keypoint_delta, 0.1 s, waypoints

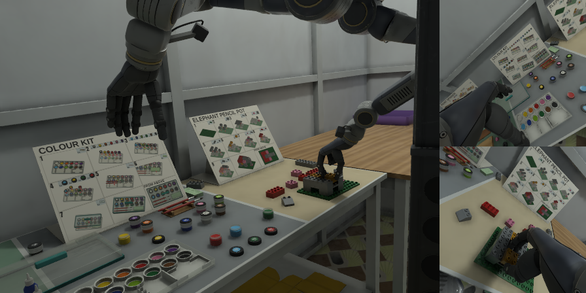R 342 359 1073, 0 100 0, -64 0 77, 26, tips 15 27 124, 24 68 125, 7 68 125, -10 43 56, -22 42 51. L -149 92 629, 0 100 0, 66 0 -75, 96, tips 15 12 123, 21 -106 124, 4 -106 125, -13 -107 122, -28 -104 102. Base. Camera 422, -2 21 98, 100 9 0

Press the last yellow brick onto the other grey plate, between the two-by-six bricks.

R500506500490500512510500488t503526491i499487496m499487495r500500500l500500500 L501500500499500502498499501t500500500 B500500500
